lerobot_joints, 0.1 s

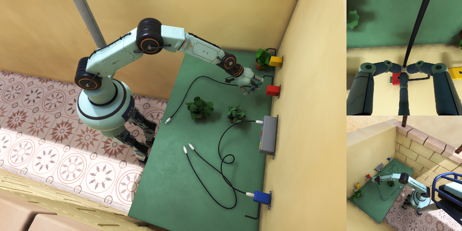R joints -17 53 71 -35 13 -11, 755 210 137, 65 8 -75, 36 85 40, 11, tips 0 -15 132, 12 8 132, -10 4 130. Torso joints 314. Base. Camera 654 -472 1043, -26 42 -87, 95 28 -15
{"j1.pos": -17.5, "j2.pos": 52.9, "j3.pos": 70.8, "j4.pos": -35.4, "j5.pos": 13.5, "j6.pos": -11.1, "grip.pos": 8, "thumb_x.pos": 0.0, "thumb_y.pos": -15.4, "thumb_z.pos": 131.5, "index_x.pos": 11.8, "index_y.pos": 7.7, "index_z.pos": 132.0, "middle_x.pos": -9.7, "middle_y.pos": 4.4, "middle_z.pos": 130.0, "t1.pos": 313.8, "forward.pos": 0.0, "left.pos": 0.0, "turn_left.pos": 0.0}

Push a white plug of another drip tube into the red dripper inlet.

{"j1.pos": -16.0, "j2.pos": 52.8, "j3.pos": 70.6, "j4.pos": -36.0, "j5.pos": 10.7, "j6.pos": -11.6, "grip.pos": 0, "thumb_x.pos": 0.0, "thumb_y.pos": -9.5, "thumb_z.pos": 127.4, "index_x.pos": 4.8, "index_y.pos": 0.7, "index_z.pos": 126.1, "middle_x.pos": -8.2, "middle_y.pos": 2.7, "middle_z.pos": 129.7, "t1.pos": 313.8, "forward.pos": 0.0, "left.pos": -0.1, "turn_left.pos": 0.0}
